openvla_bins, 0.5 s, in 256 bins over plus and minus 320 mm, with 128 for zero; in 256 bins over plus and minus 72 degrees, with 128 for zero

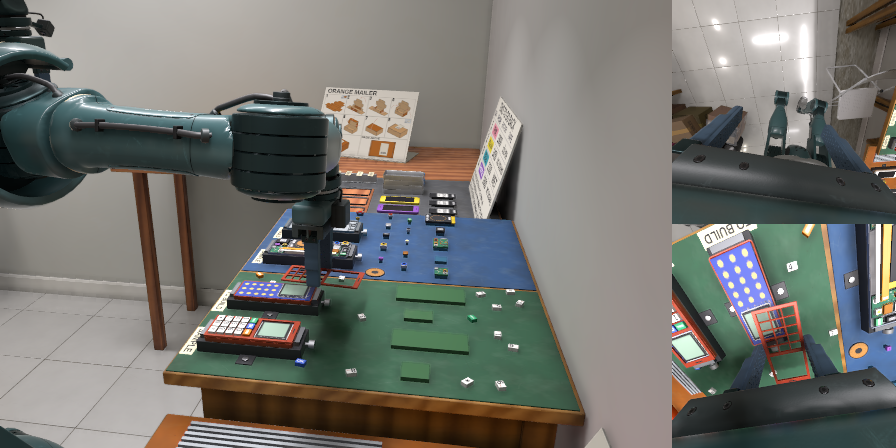R -25 71 894, 1 94 35, 26 -34 91, 54. L -560 -211 1042, 0 94 34, 88 16 -44, 110. Base. Camera 428, 0 -94 -34

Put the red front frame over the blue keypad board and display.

102 130 124 129 119 125 118 128 128 128 128 128 128 255 128 128 128
